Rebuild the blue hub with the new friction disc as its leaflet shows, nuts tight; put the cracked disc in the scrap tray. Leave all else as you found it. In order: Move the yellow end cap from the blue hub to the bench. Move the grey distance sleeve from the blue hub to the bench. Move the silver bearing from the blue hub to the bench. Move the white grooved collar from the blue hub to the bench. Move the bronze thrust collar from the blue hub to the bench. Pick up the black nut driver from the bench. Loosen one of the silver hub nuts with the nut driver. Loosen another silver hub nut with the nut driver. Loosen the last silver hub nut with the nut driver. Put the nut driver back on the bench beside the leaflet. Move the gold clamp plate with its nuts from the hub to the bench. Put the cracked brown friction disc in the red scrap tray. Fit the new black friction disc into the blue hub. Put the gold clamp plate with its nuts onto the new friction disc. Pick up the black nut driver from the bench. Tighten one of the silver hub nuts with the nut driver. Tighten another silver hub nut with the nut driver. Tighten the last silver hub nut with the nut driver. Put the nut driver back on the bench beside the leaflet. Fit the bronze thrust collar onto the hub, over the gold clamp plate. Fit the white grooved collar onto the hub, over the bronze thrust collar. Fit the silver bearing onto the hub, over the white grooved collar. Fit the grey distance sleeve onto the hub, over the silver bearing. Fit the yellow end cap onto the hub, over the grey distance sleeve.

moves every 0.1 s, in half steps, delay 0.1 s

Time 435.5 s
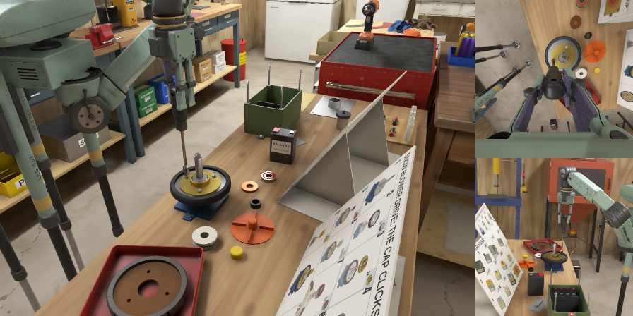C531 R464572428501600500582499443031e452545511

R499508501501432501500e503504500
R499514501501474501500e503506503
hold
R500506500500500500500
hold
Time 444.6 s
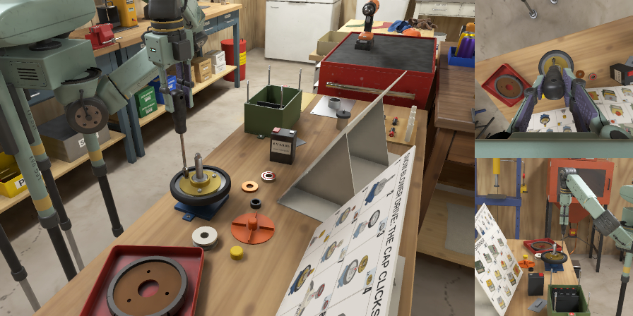C531 R463574427500600501573499568031e461555506

R501506501500558500500e499502504
R501506501500552500500e500504503
R501506501500534500500
hold
hold
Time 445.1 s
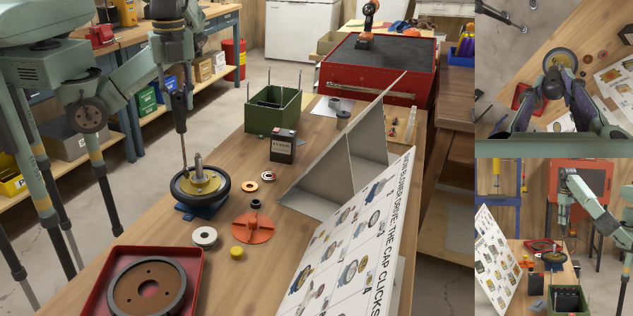C531 R464574428500600501595499532031e461556507

R500498497e493490502
R500490497500492500500e486478501
R500488497500452500500e471460509
R499494499501410499500e463454515
R499498499501390499500e474468508
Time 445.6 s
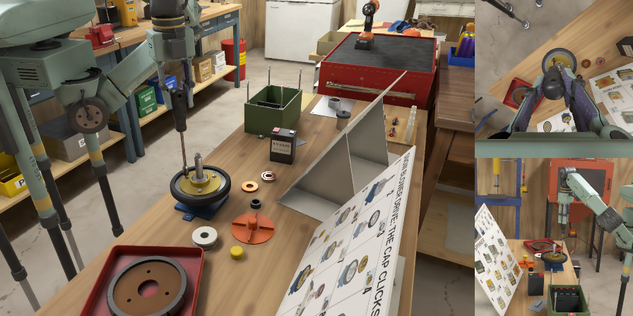C531 R464572427500600501584499554031e458551508

R501498499499386499500e490488505
R503500500499384499500e499498501
R501500499500384500500e500502500
R501500499500382500500e501502499
R501498499500384500500e504504498
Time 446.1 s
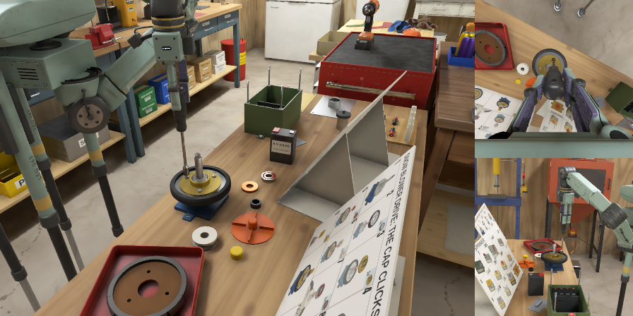C531 R464572427500600501492499600031e454547509

R500500500500386500500e504506501
R501500501500382500500e501504501
R503500500500382500500e497500503
R503498500500386500500e496496504
R501498501500386500500e496496504
